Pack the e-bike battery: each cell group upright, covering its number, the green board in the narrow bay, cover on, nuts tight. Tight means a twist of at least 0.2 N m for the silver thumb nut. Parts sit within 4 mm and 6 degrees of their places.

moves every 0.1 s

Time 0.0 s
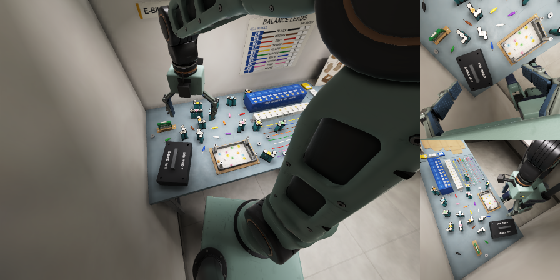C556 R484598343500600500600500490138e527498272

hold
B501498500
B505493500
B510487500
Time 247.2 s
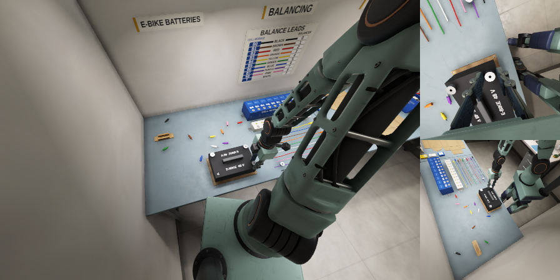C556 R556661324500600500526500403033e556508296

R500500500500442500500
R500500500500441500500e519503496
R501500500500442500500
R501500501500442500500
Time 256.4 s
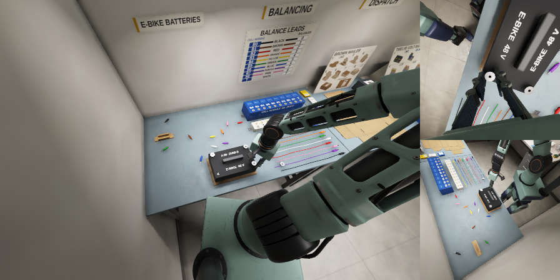C556 R556662324500600500420500560023e593522286

hold
hold
hold
hold
R501500500500516500500e497498500
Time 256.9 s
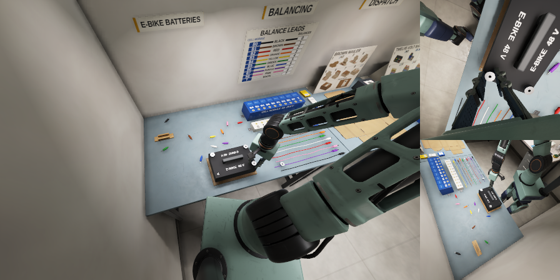C556 R555662324500600500422500563023e593522286

R501500500500534500500
R501500500500546500500e486491504
R501500500500554500500
R501500500500558500500e481489506
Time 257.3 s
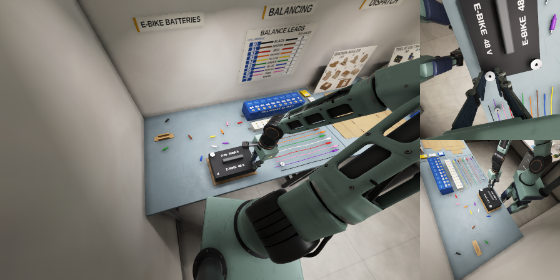C556 R556662324499600500472500596022e587519287

R500500500500559500500
R500500500500559500500e480490507
R500500501500559500500
R500500501500559500500
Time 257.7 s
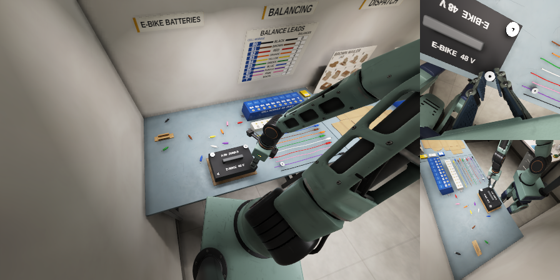C556 R556662324500600500566500575022e578514290

R500500501500559500500
R501500501500558500500e482494505
R501500501500559500500
R501500501500559500500
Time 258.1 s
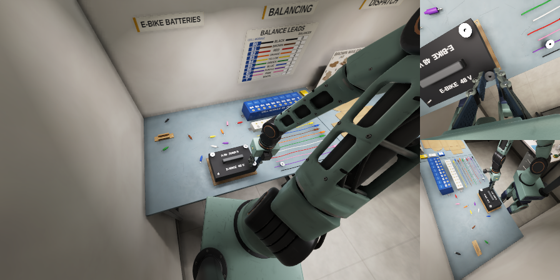C556 R556662324500600500600500508022e570511293

R501500501500559500500
R501500501500559500500
R501500501500559500500
R501500501500559500500e485497504
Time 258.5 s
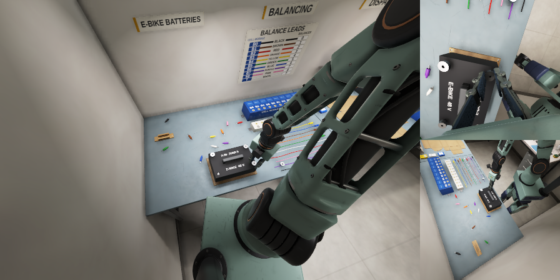C556 R556662324500600500560500420022e561509295

R501500500500558500500
R501500500500559500500
R501500500500558500500
R501500500500559499500
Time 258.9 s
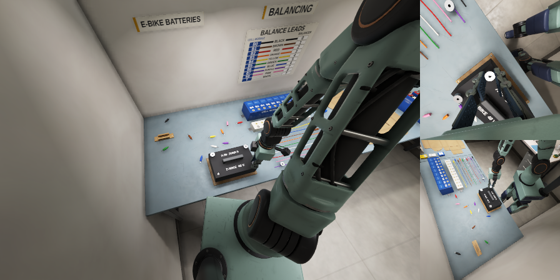C556 R556662324499600500476500403022e555508297

R501500500500558499500
R500500499500558500500e488499503
R500500499500557500500
R500500499500551500500
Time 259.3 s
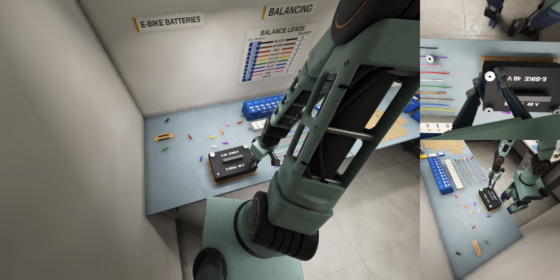C556 R556662325500600500411500455022e549508299

R500500499500540500511
R500500499500522500500
R500500499500507500500
hold
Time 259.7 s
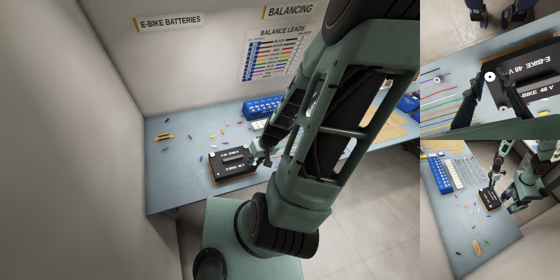C556 R556662324500600500402500482033e546508300

hold
hold
R500500500500484500500
R500500500500466500500
R500500500500454500500
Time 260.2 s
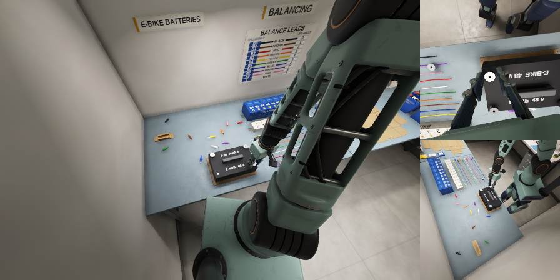C556 R556662324500600500413500451033e547508299

R500500500500446500500e514500496
R501500500500442499500
R501500500500442499500
R500500500500442500500e518501496
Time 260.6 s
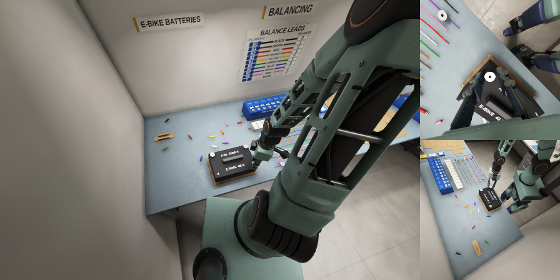C556 R556662324500600500482500402033e552508298

R500500500499442500500
R501500500499442500500
R500500501500442500500
R500500501500442500500
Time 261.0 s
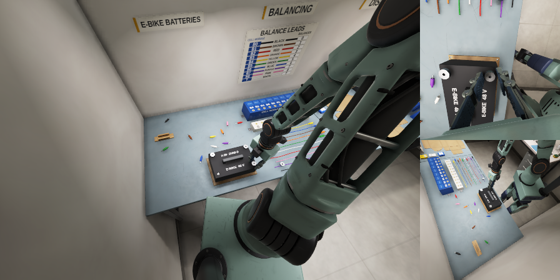C556 R556662324500600500565500424033e560509296

R500500500500441500500e521504494
R500500500500442500500
R501500500500442500500
R500500500500443500500
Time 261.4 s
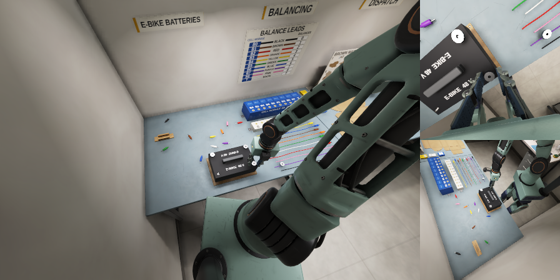C556 R556662325500600500600500502033e568511293

R500500500500442500500e521507494
R500500500499442500500
R500500500500442500500
R500500500500442500500e521509493
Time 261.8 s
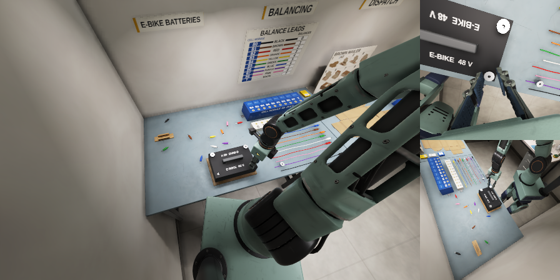C556 R556662324500600500562500579033e577514291

R499500499500442499500
R500501500500441499500e520511494
R499501500500441500500
R500500500500442500500
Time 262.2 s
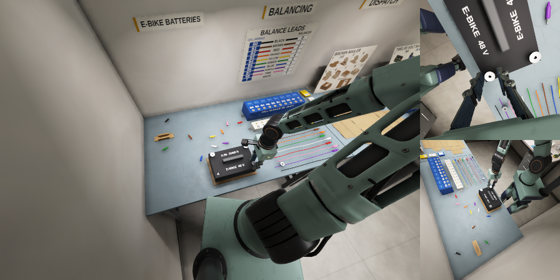C556 R556662324500600500478500597033e586518288

R500500500500444500500e518511495
R500500500499451500500
R500500500500460500482
R500500500500477500500
